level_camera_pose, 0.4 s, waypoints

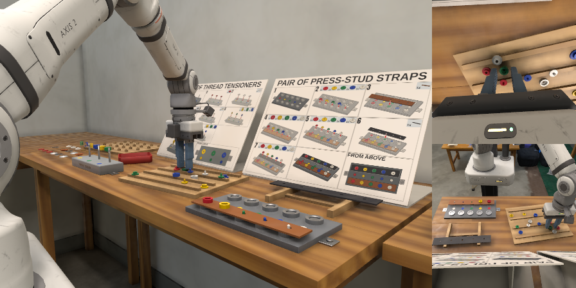R -90 181 936, 0 100 0, 68 0 -73, 27. Camera 212, 0 13 99, 100 2 0
R478545484500600500568500427027

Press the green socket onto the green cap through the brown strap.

R478547484
